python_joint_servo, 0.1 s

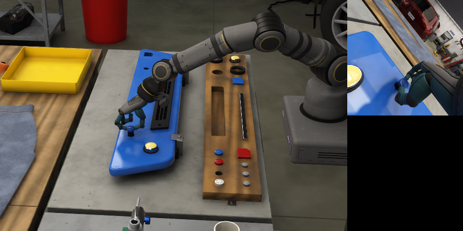R joints -27 54 -29 75 51 24 -35, 653 103 47, 0 0 -100, 99 17 0, 11, tips 15 22 91, 15 55 91, 5 38 53. Torso joints 526. Base. Camera 453 1587 969, 4 -86 -50, -100 -6 2
arm.servo_j([-0.467, 0.938, -0.505, 1.305, 0.898, 0.426, -0.615])
arm.gripper.move(0.011)
arm.move_thumb(0.015, 0.022, 0.091)
arm.move_index(0.015, 0.055, 0.091)
arm.move_middle(0.005, 0.038, 0.053)
torso.move(0.526)
base.move(0.000, 0.000, 0.000)

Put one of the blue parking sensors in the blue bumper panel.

arm.servo_j([-0.467, 0.965, -0.504, 1.304, 0.945, 0.409, -0.654])
arm.gripper.move(0.000)
arm.move_thumb(0.015, 0.025, 0.089)
arm.move_index(0.016, 0.050, 0.089)
